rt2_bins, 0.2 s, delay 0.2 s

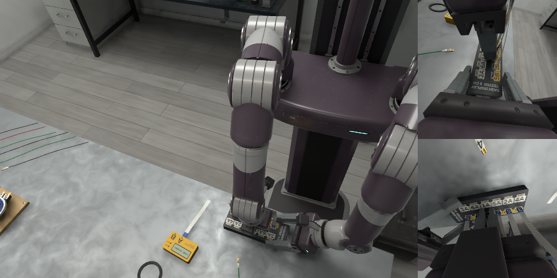R 374 -126 840, -27 0 -96, -2 -100 0, 10. L 375 -67 828, -1 -83 -56, -100 2 0, 70. Base. Camera 757 -14 1685, -56 -32 -76, -39 92 -10

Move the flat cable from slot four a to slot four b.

0 128 128 125 128 129 130 255 128 128 128 128 128 128 95 128 128 128
